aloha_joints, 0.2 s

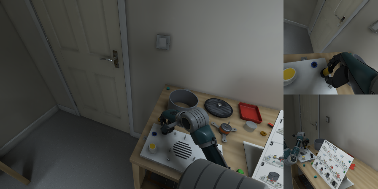R joints -28 20 49 133 37 -78 4, 305 -442 942, 8 -3 -100, 91 -41 9, 30, tips 15 24 124, 24 70 125, 6 69 125, -10 41 65, -22 40 57. Torso joints 761. Base. Head -46 40. Camera 109 -66 1492, 53 -55 -64, -72 -69 0
[-0.488, 0.358, 0.858, 2.315, 0.647, -1.369, 0.074, 0.32, 0.015, 0.024, 0.124, 0.024, 0.070, 0.125, 0.006, 0.069, 0.125, -0.010, 0.041, 0.065, -0.022, 0.040, 0.057, 0.761, 0.000, 0.000, 0.000, -0.806, 0.697]

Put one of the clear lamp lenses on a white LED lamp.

[-0.480, 0.386, 0.882, 2.338, 0.671, -1.414, 0.096, 0.32, 0.015, 0.024, 0.124, 0.024, 0.069, 0.125, 0.006, 0.070, 0.125, -0.010, 0.041, 0.066, -0.022, 0.040, 0.059, 0.761, 0.000, 0.000, 0.000, -0.806, 0.697]
